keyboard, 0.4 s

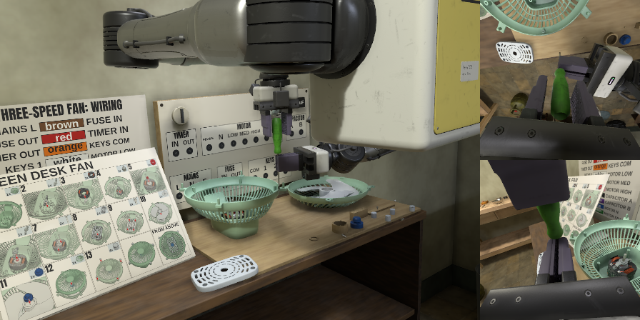R 87 208 947, -97 0 -25, -25 0 97, 3. L 79 127 945, 0 100 0, 97 0 25, 36. Base. Camera 431, -1 20 98, 100 6 0

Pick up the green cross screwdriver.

R> x2 L> f16
